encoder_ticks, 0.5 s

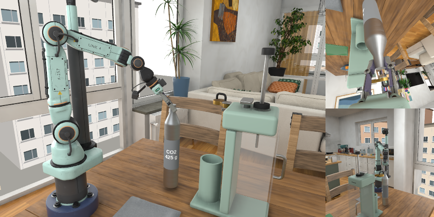R joints -55 -7 5 123 19 27 13, 243 277 335, 53 34 -78, -54 84 -1, 23. Camera 606 -471 551, -46 85 -26, 88 48 1
1421,1972,2109,3445,2264,2356,2200,23

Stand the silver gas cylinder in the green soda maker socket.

1475,1985,2077,3157,2268,2601,2060,0
